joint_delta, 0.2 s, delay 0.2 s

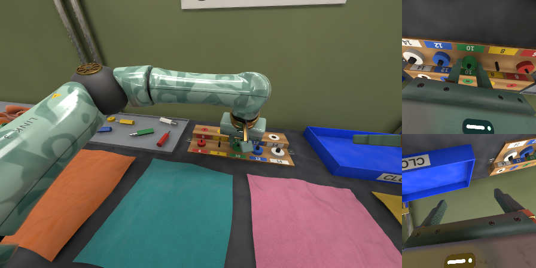R joints 136 74 -94 120 -116 60 -162, 645 -274 130, 74 34 -58, -37 93 8, 110. L joints 131 16 -98 90 116 -97 104, 649 31 28, 34 0 -94, 1 100 0, 32. Torso joints 75. Base. Head 20 36. Camera 287 30 316, 76 28 -58, 34 -94 0

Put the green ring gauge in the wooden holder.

L498499499500497502500490 B500500500
